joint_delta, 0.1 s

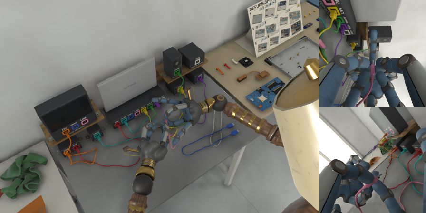R joints 65 33 -83 88 -54 58 -92, 692 -68 156, 23 97 8, 5 7 -100, 4, tips 0 -11 162, 116 0 177, 0 12 162, -127 0 173. L joints 74 35 -113 113 25 -7 -130, 675 -29 156, 69 -73 -2, 51 46 73, 25, tips 0 22 179, 22 0 179, 0 -22 179, -22 0 179. Torso joints 351. Base. Camera 87 302 1184, 52 -31 -80, -56 -83 -5

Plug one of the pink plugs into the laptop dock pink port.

R501501499501499500501496t500509493i500500500m500484488r498500499 L467521508491510514510501t500500500i501500500m500500500r500500500 B500500500
